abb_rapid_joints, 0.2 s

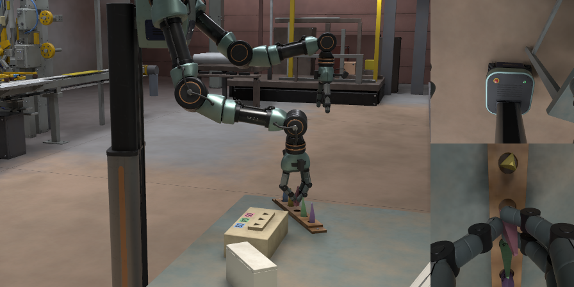R joints 10 16 70 24 -80 -27, 472 -329 885, 4 14 -99, 93 34 9, 0, tips 0 -7 145, 12 6 146, -12 7 146. L joints 43 -17 60 -13 -104 99, 614 92 1104, 0 0 -100, 0 -100 0, 126, tips 0 75 145, 12 -74 147, -12 -74 147. Torso joints 945. Base. Camera 298 -1989 1395, -4 98 -20, 100 4 0
T_ROB_R: MoveAbsJ [10.2,15.7,70.2,24.1,-79.5,-27.3], vmax, fine, tool0;
T_ROB_R: g_MoveTo 0.0;
T_ROB_R: Set_thumb [0.0,-6.6,144.6];
T_ROB_R: Set_index [11.5,6.3,145.9];
T_ROB_R: Set_middle [-11.5,6.5,146.0];
T_ROB_L: MoveAbsJ [43.2,-16.7,60.1,-12.5,-104.3,98.5], vmax, fine, tool0;
T_ROB_L: g_MoveTo 126.1;
T_ROB_L: Set_thumb [0.0,75.1,145.4];
T_ROB_L: Set_index [11.5,-74.1,146.5];
T_ROB_L: Set_middle [-11.5,-74.1,146.5];
Set_torso [945.0];
Set_base [0.0,0.0,0.0];

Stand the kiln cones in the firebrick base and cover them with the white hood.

T_ROB_R: MoveAbsJ [6.1,20.6,78.5,25.9,-83.6,-18.1], vmax, fine, tool0;
T_ROB_R: Set_thumb [0.0,2.1,140.5];
T_ROB_R: Set_index [11.5,0.4,143.2];
T_ROB_R: Set_middle [-11.5,-1.0,143.3];
T_ROB_L: MoveAbsJ [43.2,-16.8,60.2,-12.6,-104.3,98.5], vmax, fine, tool0;
